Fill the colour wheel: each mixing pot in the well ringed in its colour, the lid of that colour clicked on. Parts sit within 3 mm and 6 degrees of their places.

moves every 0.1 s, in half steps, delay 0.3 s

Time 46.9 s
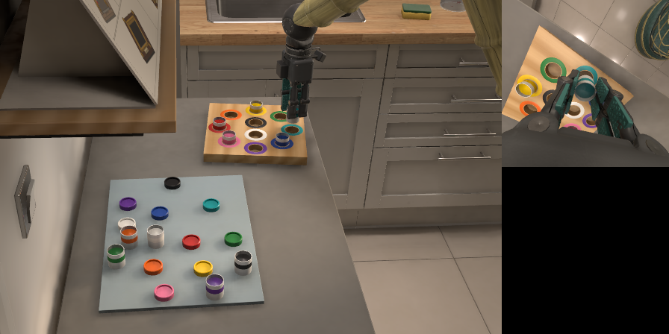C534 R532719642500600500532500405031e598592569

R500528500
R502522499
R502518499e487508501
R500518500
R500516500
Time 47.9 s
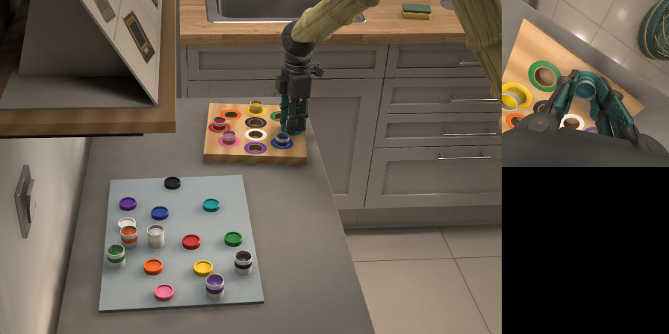C534 R533730642500600500532500405031e593595573

hold
R500500500500500500519
R500498500
R500494500
R499484498
R496470491
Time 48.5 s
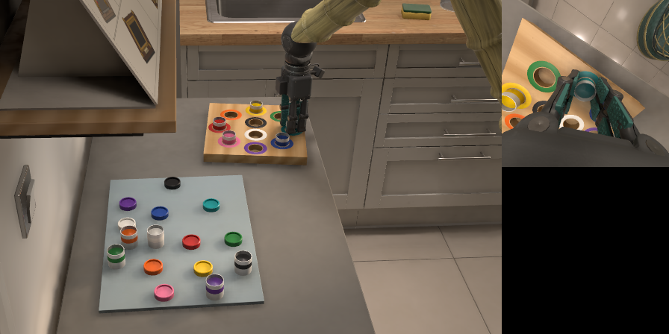C534 R533730642500600500532500405045e593595573

R490458481
R475460461
R459470439
R447484422e484504437
R443492413
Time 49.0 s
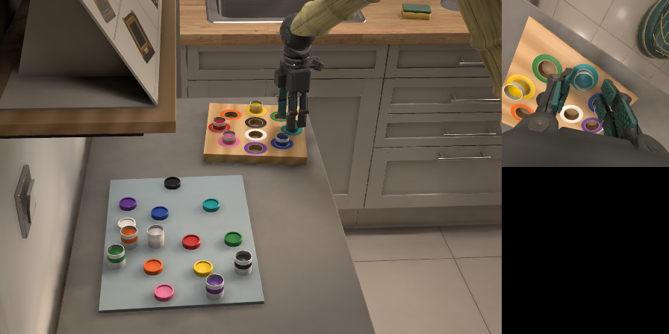C534 R530722638500600500532500405050e596593567

R442498410
R441498412
R441500412e480516443
R441500412e479518441
R440500410
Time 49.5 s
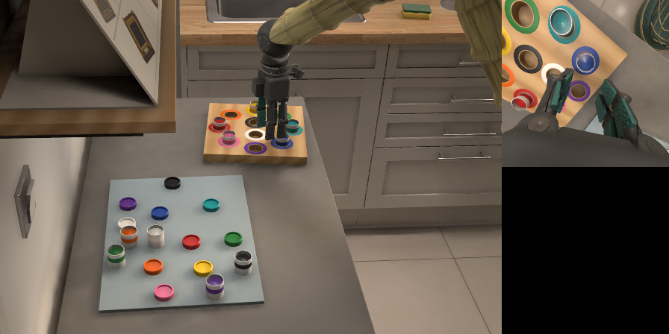C534 R514720615500600501532500405050e591595551

R441498412
R442498414
R441500412e481524450
R440500410e480526448
R440500410e481526451
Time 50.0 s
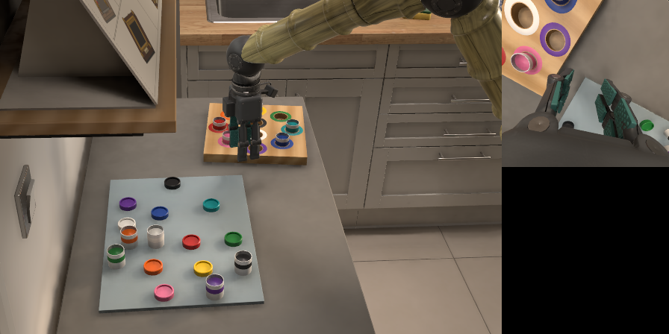C534 R498720591500600501532500405050e585601536

R441500412e481528456
R441500412
R441500412
R442500414
R441498412e479536461
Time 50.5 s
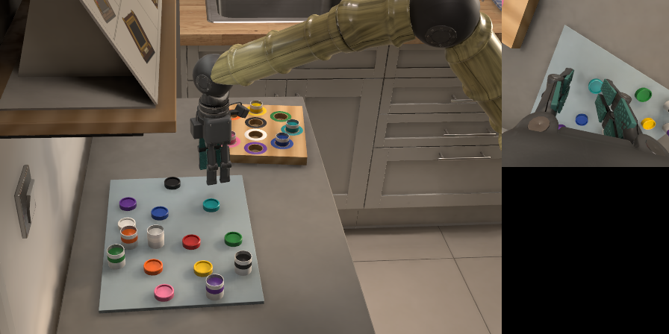C534 R482720567501600500532500405050e579609523

R441500412e476538460
R444500415e477538466
R448500424
R458504437
R465508450
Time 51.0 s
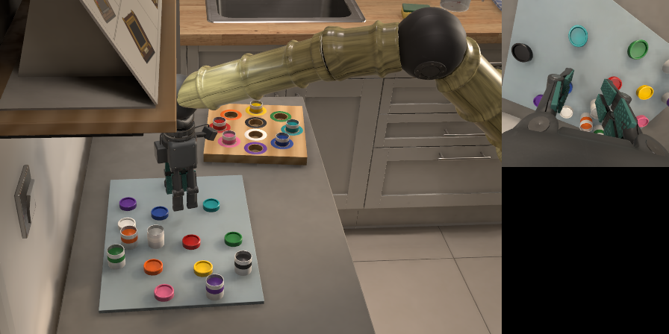C534 R465720544501600501532500405050e573619512

R476510465
R485510476
R492508486
R498506494
hold
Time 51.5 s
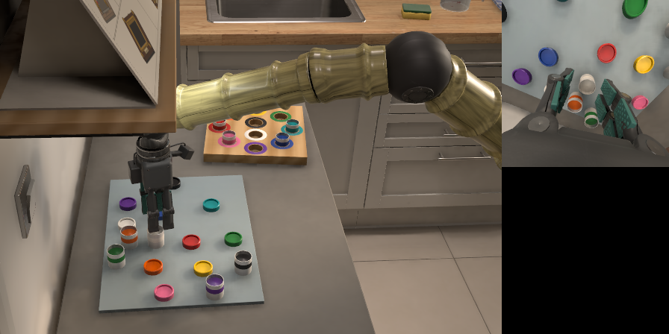C534 R457723531500600500532500405050e568626509

hold
hold
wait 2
R500510500
R501522497
R501528497
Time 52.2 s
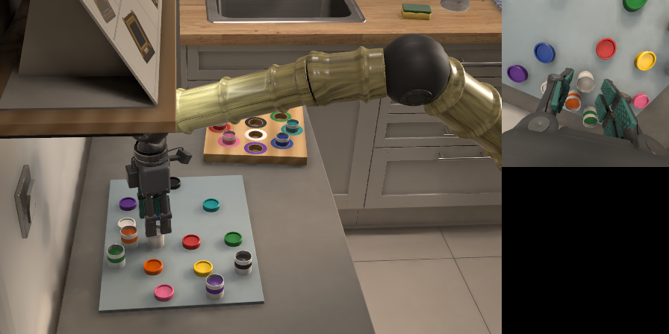C534 R457723531500600500532500405050e568626509

R502526499
R500520500
R500514500
R500508500e499506492
hold
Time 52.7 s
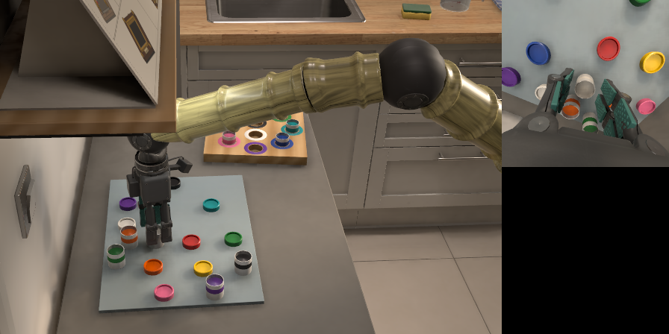C534 R457730531500600500532500405050e566628509

hold
R500498500500500500460
R500500500500500500460
R502500499500500500460
R502500499500500500463
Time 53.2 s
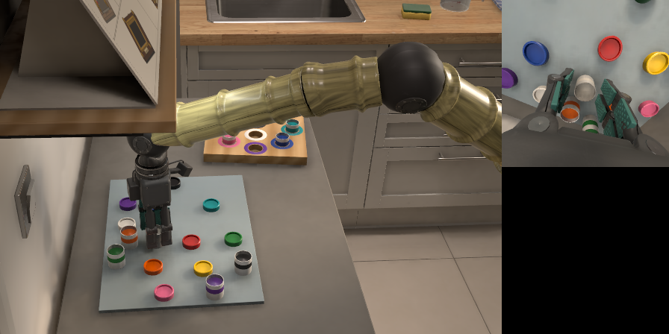C534 R457731531500600500532500405050e566629508

hold
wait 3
R500482500
R501462502
R507440510
R515434524
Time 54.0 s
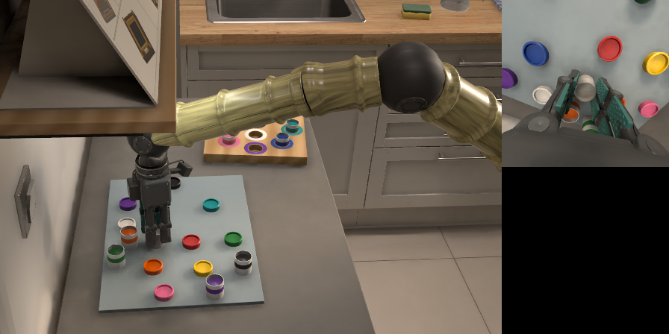C534 R457731531500600500532500405031e566628508

R527448554
R539468581e524462527
R547486595
R550494596
R551498598502500499500
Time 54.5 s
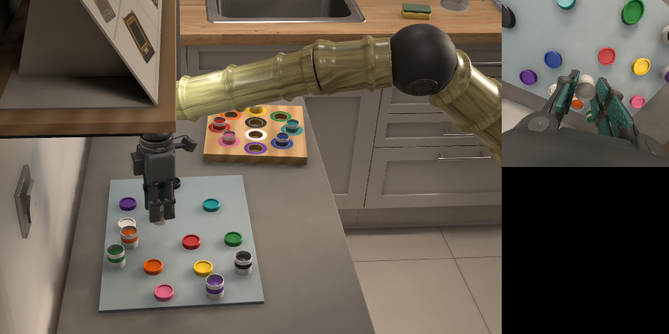C534 R461717539500600500532500405031e572619513

R549498599
R548498597e513474540
R549498594e513476540
R550500596e513476545
R548498597e512478549
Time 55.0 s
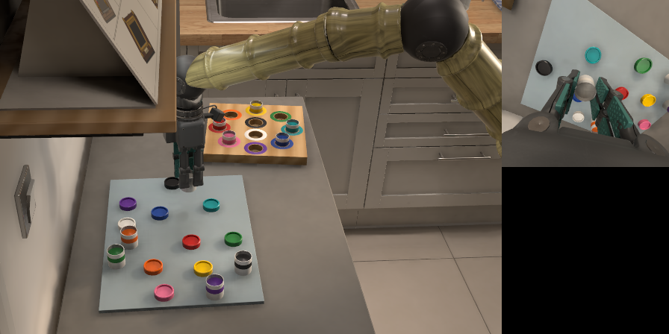C534 R474716565500600500532500405031e577610525

R548498597e511480552
R549498594e512480554
R549498594e512482554
R550500596e512484554
R548500597e511486556
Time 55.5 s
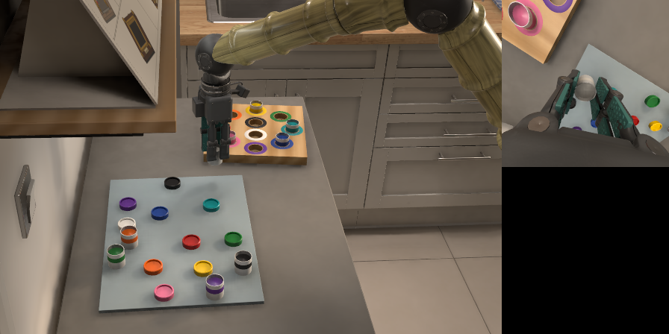C534 R487716592500600500532500405031e581604539

R547500595e511488556
R547498589e512490554
R543498580e512494547
R535502568
R528506555
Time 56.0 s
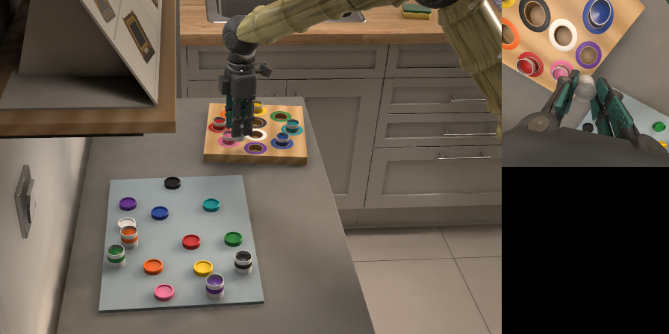C534 R501716618500600500532500405031e584600555

R519510540
R513510525
R509510511
R503506503
hold
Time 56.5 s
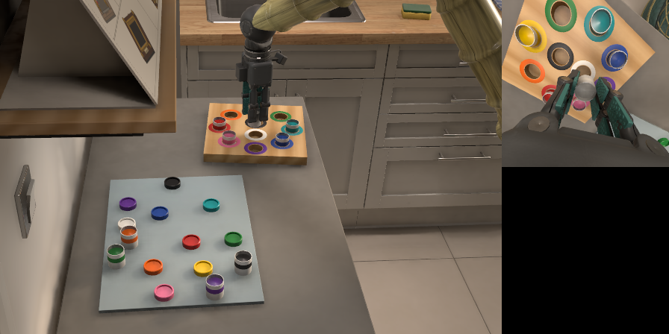C534 R508718634500600500532500405031e586599565

hold
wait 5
R501498497
hold
hold
hold
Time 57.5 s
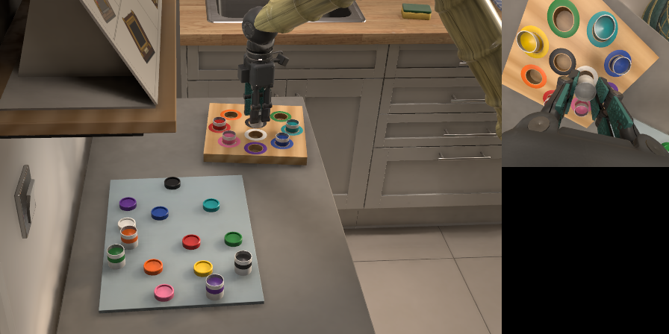C534 R509719634500600500532500405031e585600565

R499512498
R499524498
R499530498
R502528499
R502522499
R502518499
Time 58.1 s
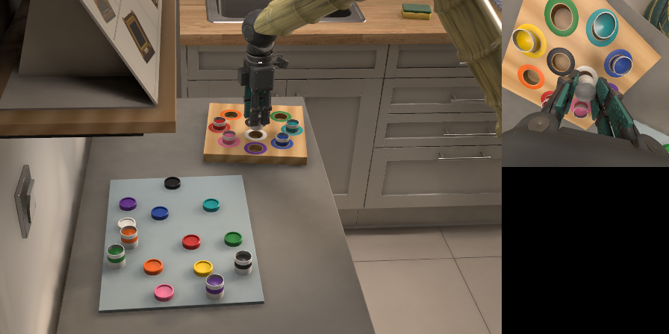C534 R509723634500600500532500405031e584601566

R502518499e489508500
R502518499
R500514500
R500508500
R501502497
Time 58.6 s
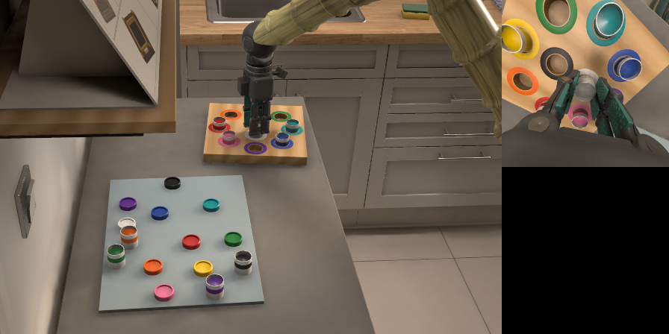C534 R509729634500600500532500405031e581603567

R501500497
hold
hold
R500500500500500500519
R500498500
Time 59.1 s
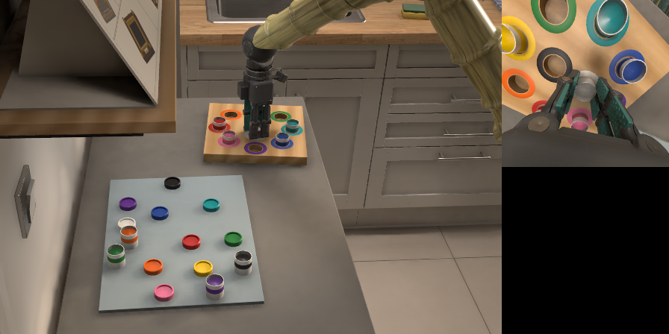C534 R509730634500600500532500405031e581603567

R501492497
R501482497
R497468493
R490458482500498500500
R476462460500496500500
